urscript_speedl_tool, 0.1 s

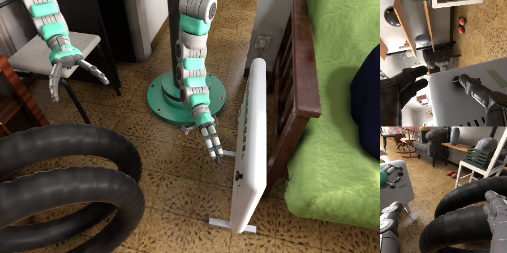R -328 498 566, 48 38 -79, -83 -11 -55, 126, tips 0 -75 146, 12 74 147, -12 74 147. L 78 646 418, 28 20 -94, 15 96 25, 50, tips 0 34 146, 12 -33 147, -12 -33 147. Camera 1220, 0 77 64, 100 0 0

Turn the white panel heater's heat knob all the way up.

speedl(in_tool([0.000, 0.000, 0.000, 0.00, 0.00, 0.00]), a=5) # right
rq_move(0) # right
set_thumb([0.000, 0.000, 0.000]) # right
set_index([0.000, 0.000, 0.000]) # right
set_middle([0.000, 0.000, 0.000]) # right
speedl(in_tool([-0.004, 0.084, 0.053, 0.12, -0.12, 0.32]), a=5) # left
rq_move(153) # left
set_thumb([0.000, 0.000, 0.000]) # left
set_index([0.000, 0.000, 0.000]) # left
set_middle([0.000, 0.000, 0.000]) # left
